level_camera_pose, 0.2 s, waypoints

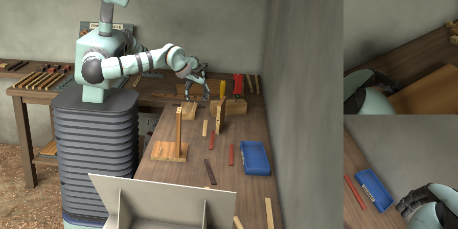R 105 570 1421, 0 100 0, 99 0 11, 45, tips 13 10 104, 18 68 106, 4 68 105. L 245 876 2512, 42 90 -7, -15 0 -99, 78, tips 13 6 104, 18 -84 105, 4 -86 105. Base. Camera 893, 1 41 91, 100 -2 0
R526642605500600500599500511045t500500500i500500500m500500500 L561719878542590493485500401078t500500500i500500500m500500500 B500500500

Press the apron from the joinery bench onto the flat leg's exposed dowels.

R526642605500600500599500511044 L561719878542590493485500401068t500495501i500505500m500505500
